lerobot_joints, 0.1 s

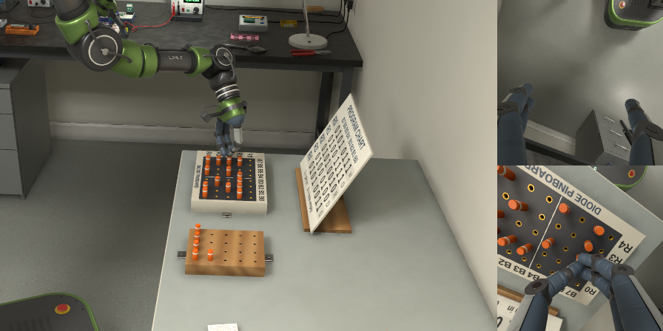R joints -11 18 61 -41 -82 -84, 571 -194 72, 0 0 -100, -21 98 0, 0, tips 0 -3 143, 12 6 146, -12 4 146. L joints 41 33 50 -27 -113 -45, 441 594 138, 0 0 -100, -100 0 0, 126, tips 0 75 145, 12 -74 147, -12 -74 147. Torso joints 845. Base. Camera -85 -1659 895, 39 79 -47, 91 -41 5
{"right_j1.pos": -11.3, "right_j2.pos": 18.4, "right_j3.pos": 61.4, "right_j4.pos": -40.6, "right_j5.pos": -81.8, "right_j6.pos": -83.7, "right_grip.pos": 0, "right_thumb_x.pos": 0.0, "right_thumb_y.pos": -3.1, "right_thumb_z.pos": 143.3, "right_index_x.pos": 11.5, "right_index_y.pos": 5.5, "right_index_z.pos": 145.8, "right_middle_x.pos": -11.5, "right_middle_y.pos": 4.4, "right_middle_z.pos": 146.0, "left_j1.pos": 40.8, "left_j2.pos": 32.6, "left_j3.pos": 50.5, "left_j4.pos": -27.1, "left_j5.pos": -112.9, "left_j6.pos": -44.8, "left_grip.pos": 100, "left_thumb_x.pos": 0.0, "left_thumb_y.pos": 75.2, "left_thumb_z.pos": 145.4, "left_index_x.pos": 11.5, "left_index_y.pos": -74.1, "left_index_z.pos": 146.5, "left_middle_x.pos": -11.5, "left_middle_y.pos": -74.1, "left_middle_z.pos": 146.5, "t1.pos": 845.3, "forward.pos": 0.0, "left.pos": 0.0, "turn_left.pos": 0.0}

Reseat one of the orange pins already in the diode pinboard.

{"right_j1.pos": -11.3, "right_j2.pos": 19.7, "right_j3.pos": 56.5, "right_j4.pos": -40.8, "right_j5.pos": -79.2, "right_j6.pos": -81.5, "right_grip.pos": 0, "right_thumb_x.pos": 0.0, "right_thumb_y.pos": 15.9, "right_thumb_z.pos": 131.5, "right_index_x.pos": 11.5, "right_index_y.pos": -11.1, "right_index_z.pos": 137.3, "right_middle_x.pos": -11.5, "right_middle_y.pos": -12.6, "right_middle_z.pos": 136.5, "left_j1.pos": 40.7, "left_j2.pos": 32.9, "left_j3.pos": 49.8, "left_j4.pos": -27.1, "left_j5.pos": -112.8, "left_j6.pos": -44.5, "left_grip.pos": 100, "left_thumb_x.pos": 0.0, "left_thumb_y.pos": 75.2, "left_thumb_z.pos": 145.4, "left_index_x.pos": 11.5, "left_index_y.pos": -74.1, "left_index_z.pos": 146.5, "left_middle_x.pos": -11.5, "left_middle_y.pos": -74.1, "left_middle_z.pos": 146.5, "t1.pos": 844.7, "forward.pos": -0.1, "left.pos": -0.1, "turn_left.pos": 0.0}
